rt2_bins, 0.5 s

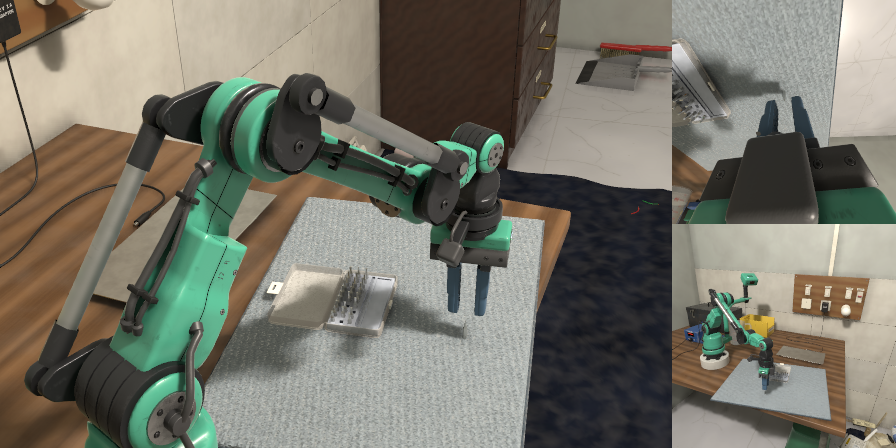R 363 -135 61, -1 0 -100, 16 -99 0, 16. Camera -345 -315 619, 77 36 -54, 40 -92 -4

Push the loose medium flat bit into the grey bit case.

0 129 128 119 128 128 128 200
